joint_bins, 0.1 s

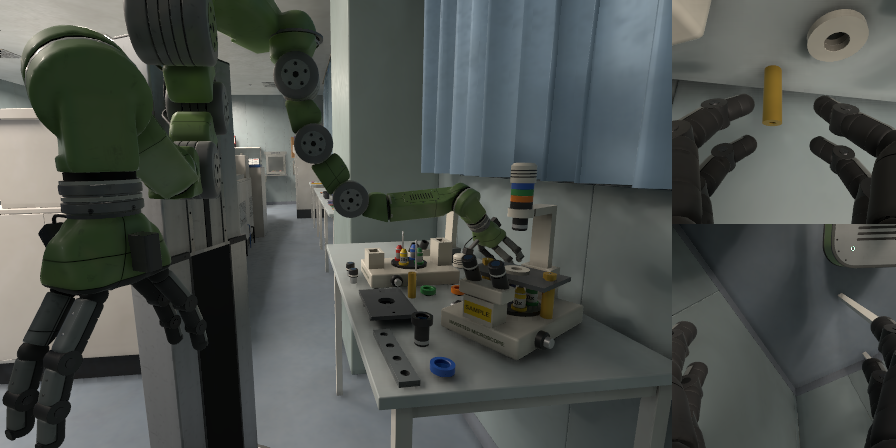R joints 59 -52 87 76 124 143 -25, 233 -446 1006, 0 0 -100, 0 100 0, 126, tips 18 -74 147, 18 74 147, -18 74 147, -18 -74 147. L joints 23 13 8 74 148 65 92, 610 481 902, 50 44 -74, -64 77 3, 44, tips 19 30 146, 18 -30 146, -18 -30 146, -18 30 147. Torso joints 821. Base. Camera 530 -649 1195, -38 91 -17, 93 38 -2

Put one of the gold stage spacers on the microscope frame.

128 128 128 128 128 128 128 255 128 128 128 128 128 128 128 128 128 128 128 128 127 136 124 118 124 119 140 89 128 128 128 128 128 128 128 128 128 128 128 128 128 128 128 128
